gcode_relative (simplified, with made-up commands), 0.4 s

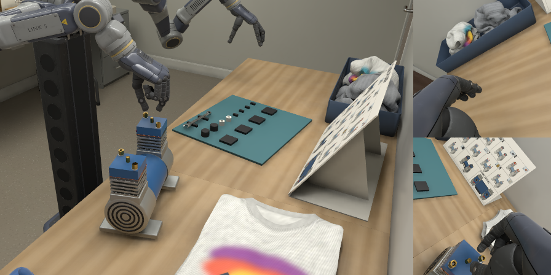R 409 -314 1018, 0 0 -100, 91 41 0, 7, tips 15 31 125, 15 63 125, 7 44 74, -10 40 66, -21 39 59. L 374 447 974, 0 0 -100, -97 -26 0, 96, tips 15 12 123, 21 -106 124, 4 -106 125, -13 -107 122, -28 -104 102. Base. Camera 857 -1070 1425, -33 81 -49, 91 40 5

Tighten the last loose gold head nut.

T1 G91 G1 X-7.8 Y4.1 Z3.8 A0.0 B-0.1 C16.6 S7.0
